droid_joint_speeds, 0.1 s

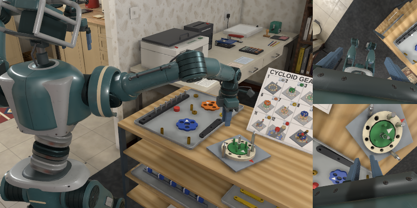R joints 24 119 -55 91 -61 65 46, 245 -643 116, -1 0 -100, -95 -32 1, 26. L joints 137 19 -96 93 -45 97 -106, 351 28 372, 0 0 -100, 0 -100 0, 110. Torso joints 357. Base. Camera -868 -571 780, 86 17 -47, 19 -98 -1

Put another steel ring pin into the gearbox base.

[-0.22, -0.13, 0.62, 0.66, -0.37, 0.02, 0.78, 0.76, 0.00, 0.00, 0.00, 0.01, 0.00, -0.01, 0.00, 0.00, 0.003, 0.000, 0.000, 0.00]
